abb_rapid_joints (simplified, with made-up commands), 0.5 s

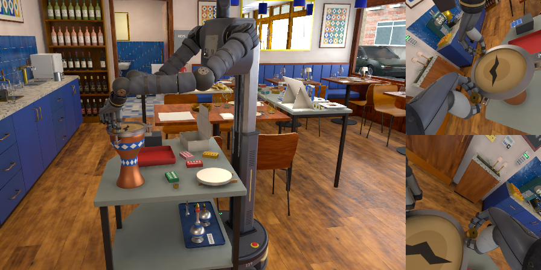R joints 45 4 -52 76 1 -91 72, 621 -41 296, 1 1 -100, 89 -45 0, 23, tips 15 28 125, 24 65 125, 6 67 125, -10 40 66, -21 39 60. L joints 58 21 -53 51 84 -66 -59, 656 133 295, 0 0 -100, -30 95 0, 24, tips 15 -27 125, 24 -66 125, 6 -65 125, -10 -40 66, -22 -39 59. Torso joints 929. Base. Camera 922 1419 666, -45 -84 -30, -88 47 0
T_ROB_R: MoveAbsJ [44.5,4.5,-52.0,76.2,1.2,-90.9,72.4], v10, fine, tool0;
T_ROB_R: g_MoveTo 23.1;
T_ROB_R: Set_thumb [15.3,28.0,124.5];
T_ROB_R: Set_index [23.9,65.2,125.3];
T_ROB_R: Set_middle [6.0,66.8,125.4];
T_ROB_R: Set_ring [-9.6,40.1,65.7];
T_ROB_R: Set_little [-21.4,39.1,59.6];
T_ROB_L: MoveAbsJ [57.9,21.5,-53.1,51.4,83.7,-66.3,-59.2], v10, fine, tool0;
T_ROB_L: g_MoveTo 23.7;
T_ROB_L: Set_thumb [14.8,-26.8,124.7];
T_ROB_L: Set_index [24.1,-66.0,125.1];
T_ROB_L: Set_middle [6.4,-65.1,125.3];
T_ROB_L: Set_ring [-10.1,-39.8,66.2];
T_ROB_L: Set_little [-21.6,-39.1,59.4];
Set_torso [929.2];
Set_base [0.0,0.0,0.0];

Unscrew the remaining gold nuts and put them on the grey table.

T_ROB_R: MoveAbsJ [45.9,16.7,-55.0,82.7,24.0,-68.9,36.8], v100, fine, tool0;
T_ROB_R: g_MoveTo 4.4;
T_ROB_R: Set_thumb [17.2,52.5,116.5];
T_ROB_R: Set_index [21.8,53.9,122.3];
T_ROB_R: Set_middle [6.0,53.8,120.7];
T_ROB_R: Set_ring [-9.6,40.1,60.3];
T_ROB_R: Set_little [-19.9,39.1,54.2];
T_ROB_L: MoveAbsJ [50.9,27.5,-54.8,74.1,51.3,-56.0,3.4], v200, fine, tool0;
T_ROB_L: g_MoveTo 4.1;
T_ROB_L: Set_thumb [17.7,-50.2,117.8];
T_ROB_L: Set_index [22.5,-53.8,122.2];
T_ROB_L: Set_middle [5.4,-54.9,121.0];
T_ROB_L: Set_ring [-10.1,-40.3,61.5];
T_ROB_L: Set_little [-20.5,-39.1,56.0];
Set_base [-0.1,0.0,0.0];
